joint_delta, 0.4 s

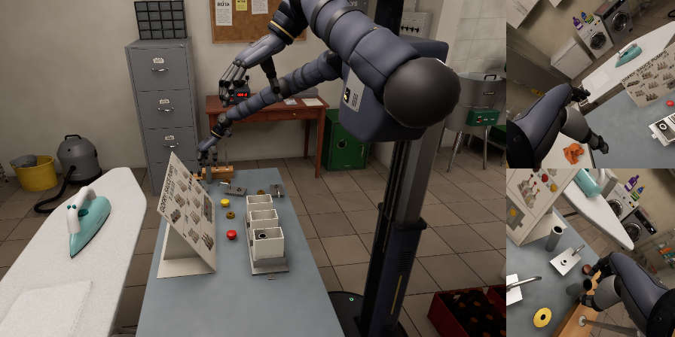R joints 46 50 -69 40 117 -31 -54, 590 -501 107, -1 0 -100, 96 28 -1, 25, tips 15 19 124, 15 75 125, 6 43 74, -10 40 66, -21 39 59. L joints 111 60 -73 125 86 -97 64, 442 218 611, 0 0 -100, -100 0 0, 96, tips 15 12 123, 21 -106 124, 4 -106 125, -13 -107 122, -28 -104 102. Torso joints 933. Base. Camera 514 927 807, -9 -88 -46, -99 11 -2

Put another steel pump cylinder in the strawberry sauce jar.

R491483523469517490459501t500500500i500500500m500500500r500500500l500501500 B500500500
